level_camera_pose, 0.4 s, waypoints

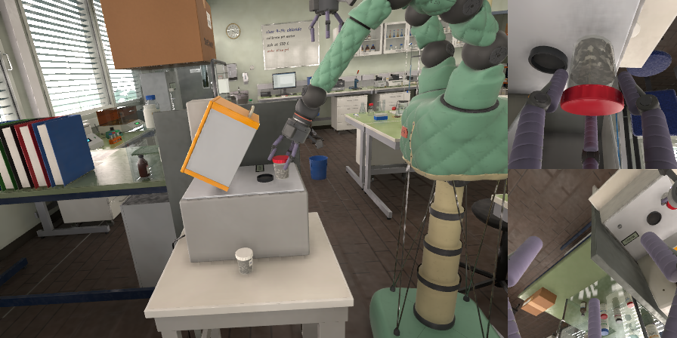R 278 -89 1182, 0 100 0, -18 0 -98, 102. L 65 300 971, -49 87 1, 42 25 -87, 59. Camera 646, -3 31 95, 100 9 0
R570478545500600500482500402102 L516575493451587501542525413059

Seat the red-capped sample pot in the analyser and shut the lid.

L504576508450587501542525413053
